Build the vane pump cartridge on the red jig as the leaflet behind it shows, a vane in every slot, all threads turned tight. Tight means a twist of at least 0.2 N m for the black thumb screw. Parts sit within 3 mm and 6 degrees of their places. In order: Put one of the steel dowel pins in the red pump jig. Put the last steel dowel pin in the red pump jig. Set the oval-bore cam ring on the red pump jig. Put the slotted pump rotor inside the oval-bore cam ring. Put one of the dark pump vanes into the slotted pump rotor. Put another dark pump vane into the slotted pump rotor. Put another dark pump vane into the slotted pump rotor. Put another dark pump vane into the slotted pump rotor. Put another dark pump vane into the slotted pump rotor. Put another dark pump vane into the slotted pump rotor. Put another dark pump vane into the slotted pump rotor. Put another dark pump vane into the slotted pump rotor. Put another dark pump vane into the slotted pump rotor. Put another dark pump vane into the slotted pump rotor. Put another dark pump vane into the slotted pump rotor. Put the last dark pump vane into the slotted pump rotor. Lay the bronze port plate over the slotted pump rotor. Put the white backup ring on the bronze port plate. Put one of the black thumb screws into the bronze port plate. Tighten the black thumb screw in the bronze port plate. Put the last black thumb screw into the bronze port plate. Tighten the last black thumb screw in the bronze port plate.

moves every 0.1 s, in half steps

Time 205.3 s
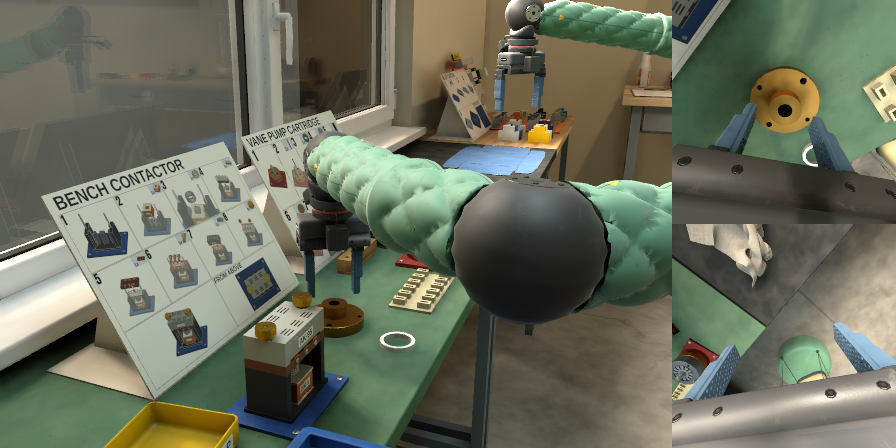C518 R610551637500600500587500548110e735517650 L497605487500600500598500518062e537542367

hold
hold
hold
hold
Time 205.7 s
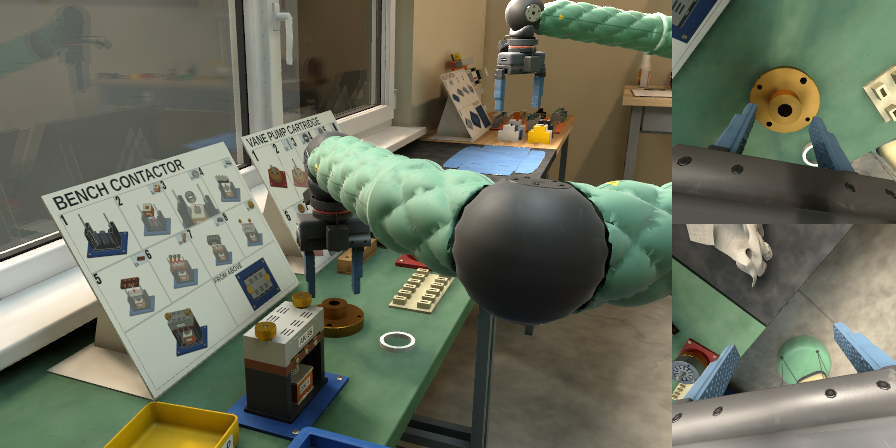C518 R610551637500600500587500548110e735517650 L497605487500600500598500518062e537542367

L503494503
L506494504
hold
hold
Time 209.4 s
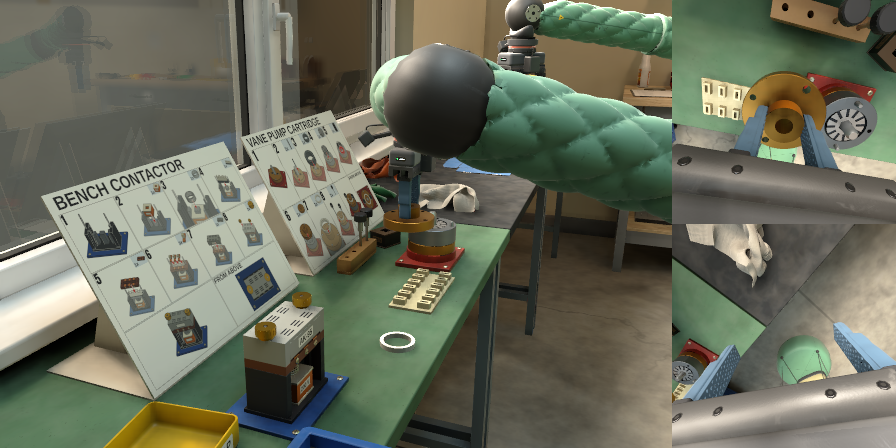C518 R610552637500600500587500548110e735517650 L535587542500600499538501593039e528518417

L559472582502456499500e505466599
L550482571501462502500e506476590
L543488558500468500500e507484581
L529500540500478500500e503496561
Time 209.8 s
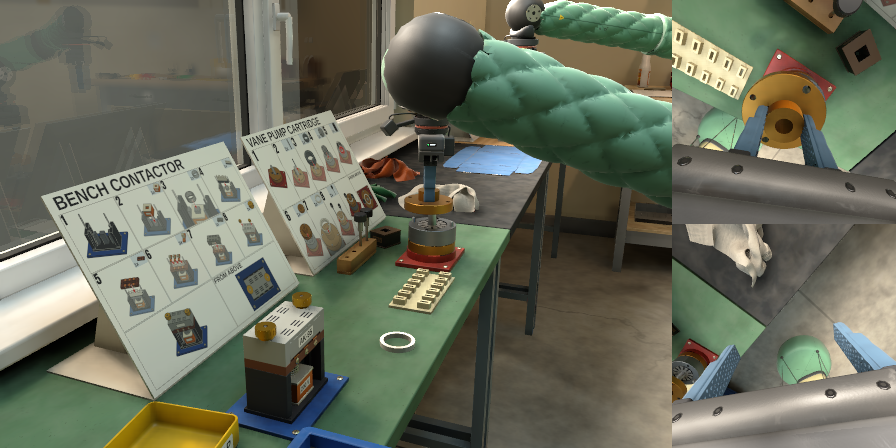C518 R610551638500600499587500548110e735517650 L546585558500600499509501600039e529511434

L517506521500486500500e501502540
L507502506e499506524
Le497508514
hold
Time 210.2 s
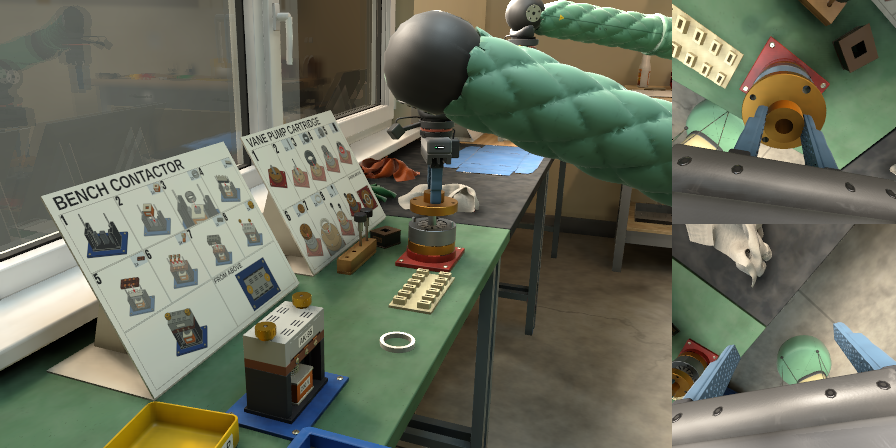C518 R610551638500600499587500548110e735517650 L549587562500600499503501600039e529511438

hold
hold
hold
L499490496
L499492496
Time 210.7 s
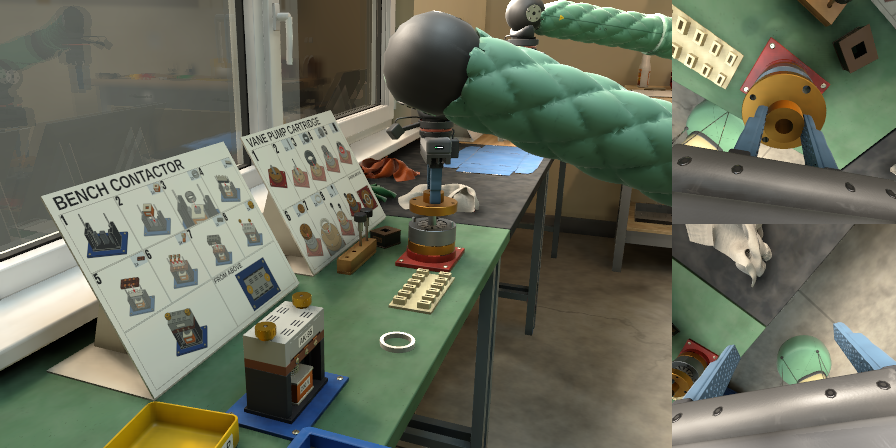C518 R610552638500600499587500548110e735517650 L548587562500600499503501600039e529511438

L500492496
hold
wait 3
L502492499
L502496499
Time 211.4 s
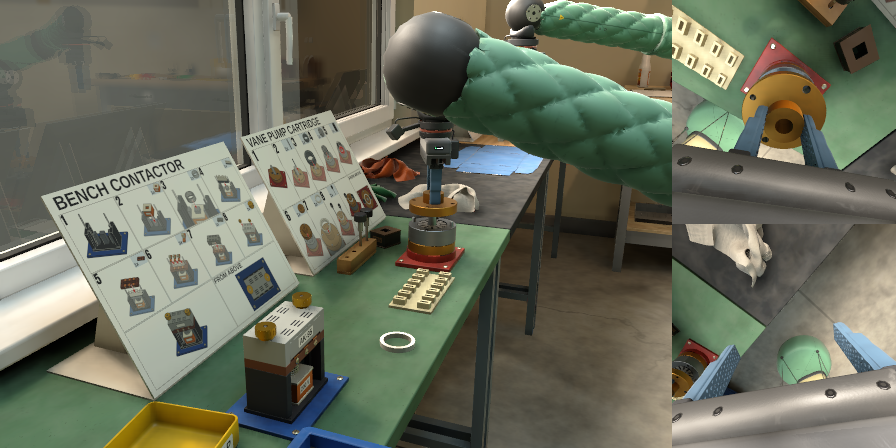C518 R610551638500600499587500548110e735517650 L548587561500600499503501600039e529511438

L499500498
L499502498
L501500497
L503500497
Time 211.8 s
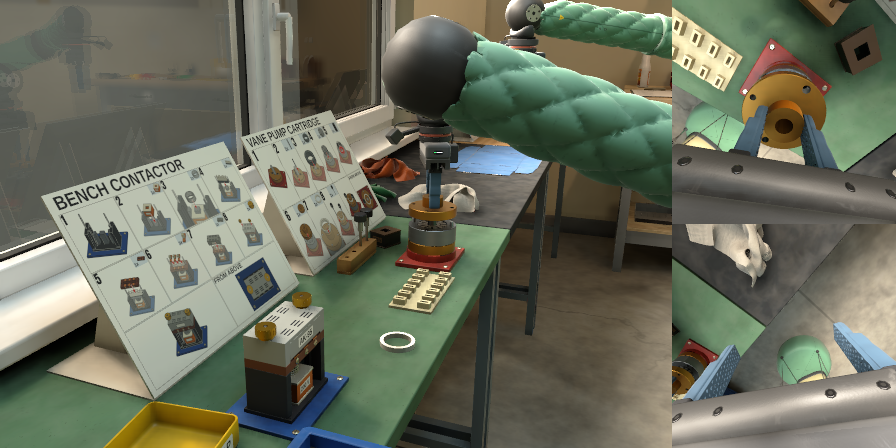C518 R610552638500600499587500548110e735517650 L548589561500600499503501600039e529512438

L501500497e498506512
L501502497e499506513
L501502497e499506513
L501500497
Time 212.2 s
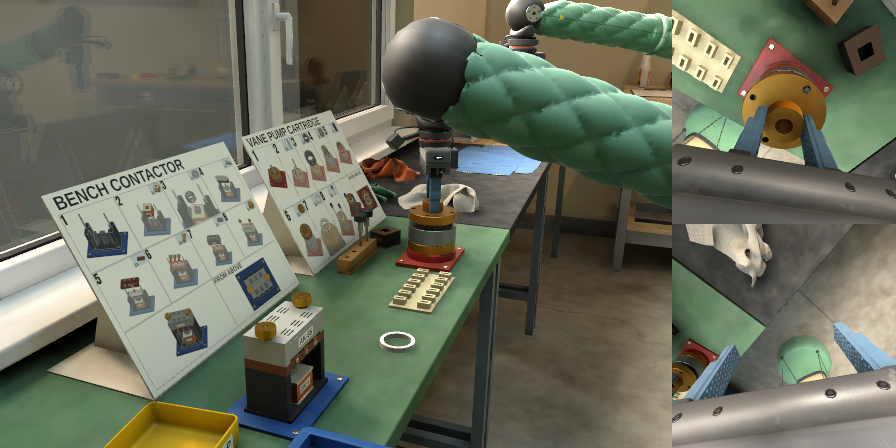C518 R610552638500600499587500548110e735517650 L548592561500600499503501600039e529513438

L502500499
L501500497
L501500497
L501498497
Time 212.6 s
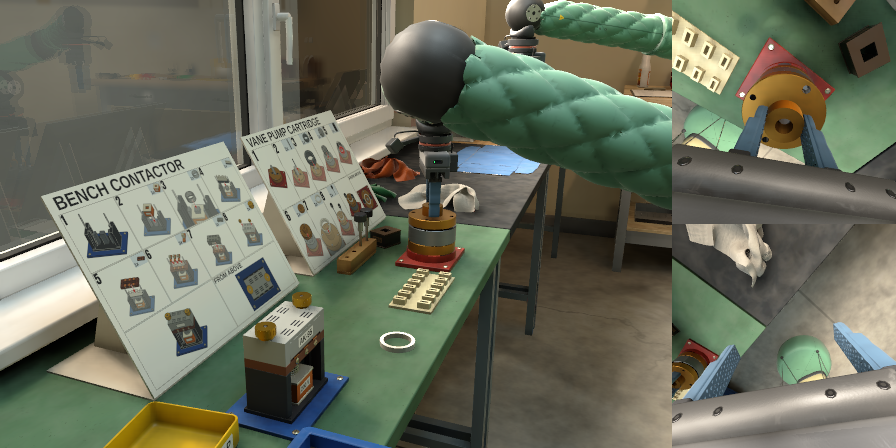C518 R610552638500600499587500548110e735517650 L548594561500600499503501600039e528513439

hold
hold
hold
L502492499e506486515
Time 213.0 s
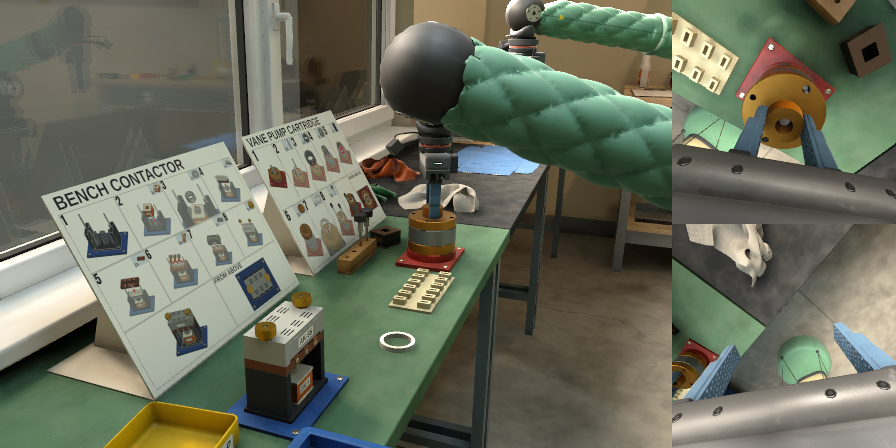C518 R610552638500600499587500548110e735517650 L548594561500600500503500600039e528514439

Le514464520
Le520454522
L501492497e522456522
Le519464520
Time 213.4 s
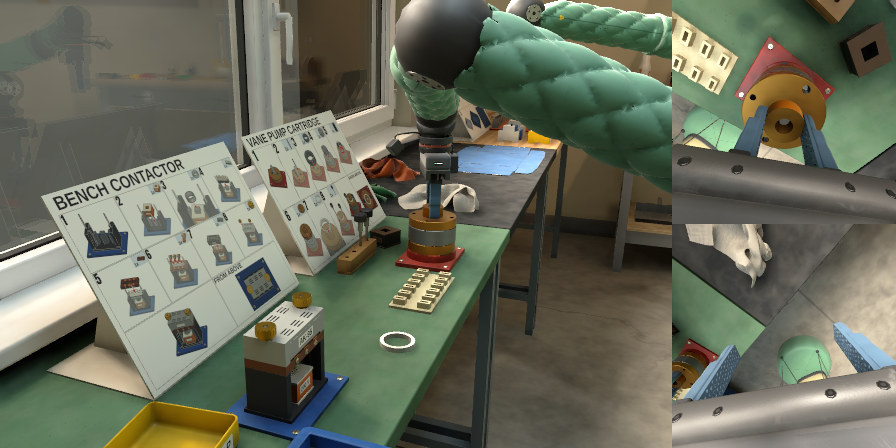C518 R610552638500600499587500548110e735517650 L548594562500600500503500600039e532504441

hold
Le501498514
hold
hold
L501492497500500500519
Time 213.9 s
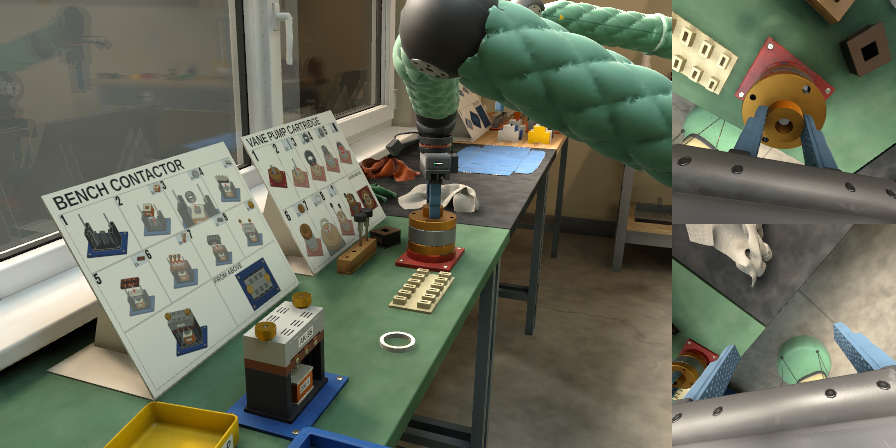C518 R610552638500600499587500548110e735517650 L548594562500600500503500600039e534500441

L501498497
hold
hold
hold
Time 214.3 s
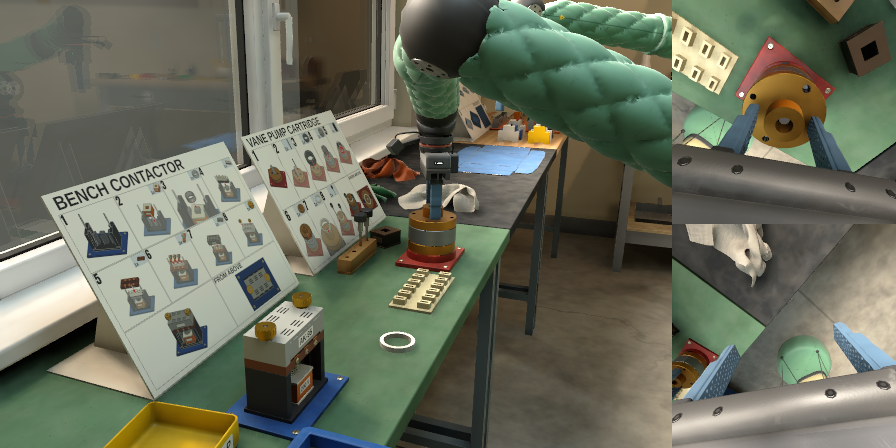C518 R611551638500600499587500548110e735517650 L549594562500600500503500600058e534501441

L499484496
L500458496500500500514
L496452478501512502500e504492483
L487464451500530500500e496504457
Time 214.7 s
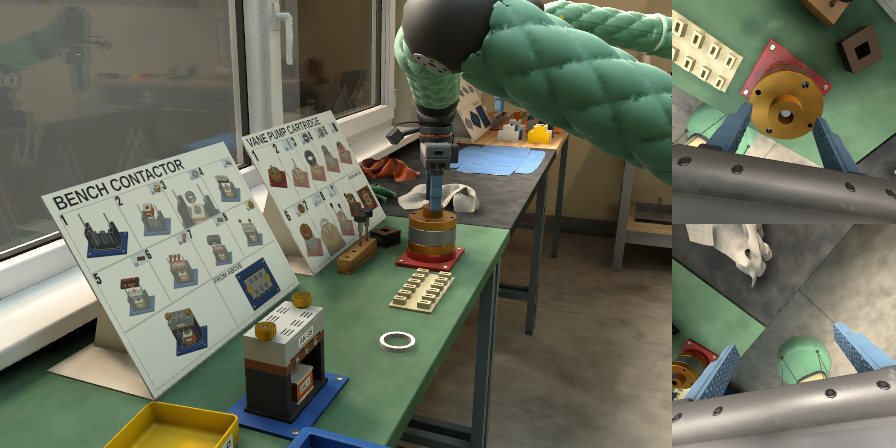C518 R610552638500600499587500548110e735517650 L548588560500600500507500600072e535499438

L478480423500548500500e486524428
L472496402502562499500e483540408
L469508390500570500500e483552397
L470512391500570500500e489554401
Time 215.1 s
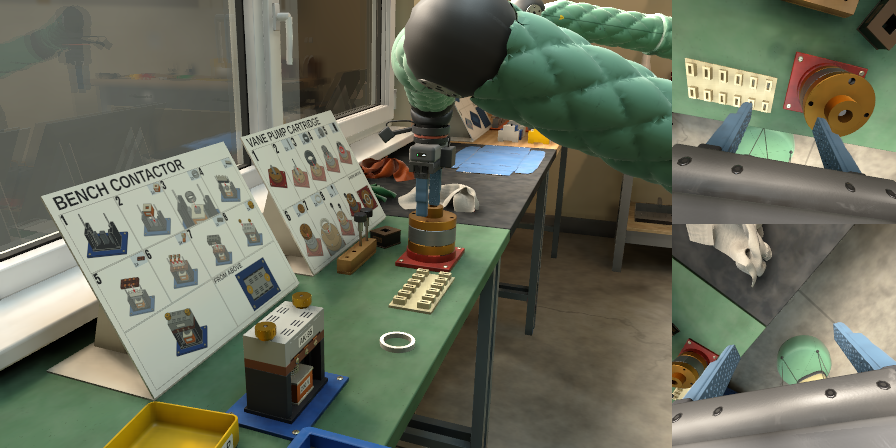C518 R610551637500600499587500548110e735517650 L542587540500600500549500587072e532505416

L470516392498572501500e494556399
L470518392498572501500e501558399
L471520395498570501500e506558401
L470522392500570500500e512562400
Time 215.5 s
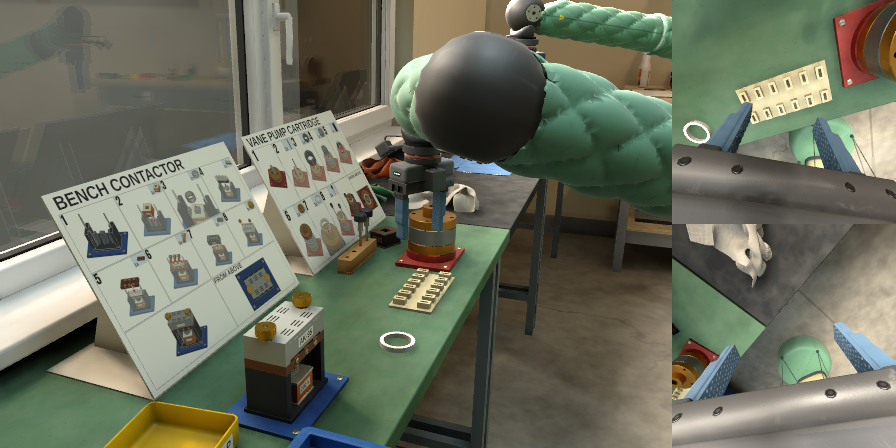C518 R610551637500600499587500548110e735517650 L535592517500600501587500550072e533518391

L472524391500570500500e518564405
L474526396498570501500e518576411
L472528397498568501500e523588411
L471530395498568501500e532578412
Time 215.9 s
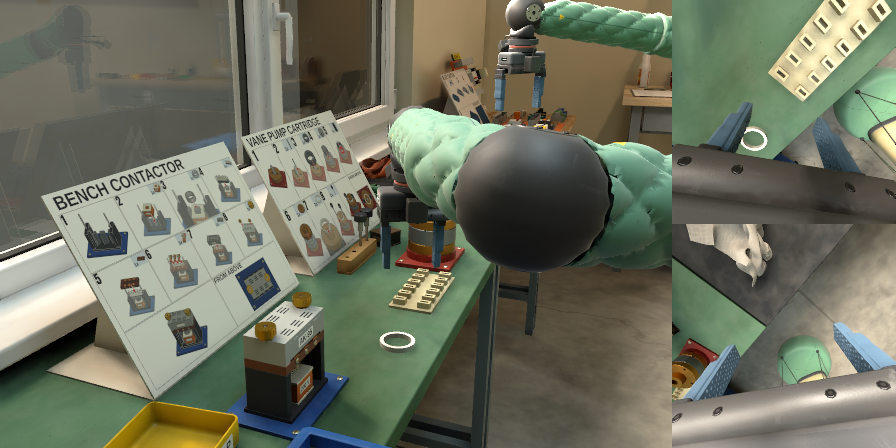C518 R610551637500600500587500548110e735517650 L528598493500600501600500499072e539536367

L473532399498566501500
L474534403498566501500
L480532424498552501500
L488528449500534500500
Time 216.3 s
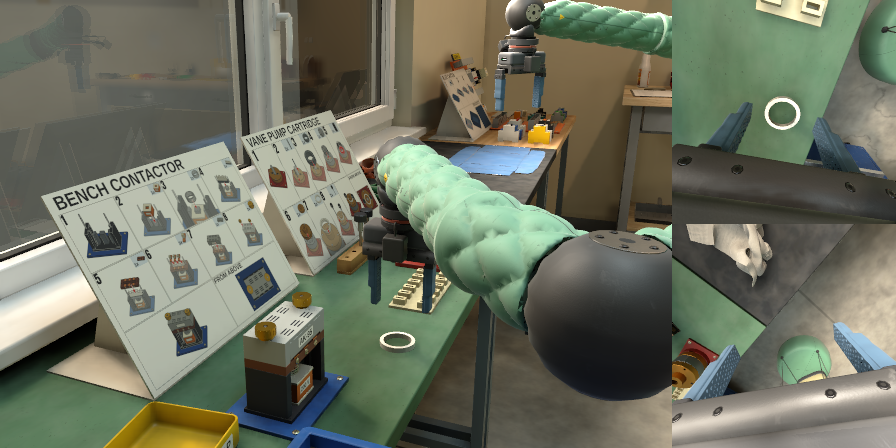C518 R610551637500600500587500548110e735517650 L523606473500600500589500455072e548550349

L493520473500520500500
hold
hold
hold
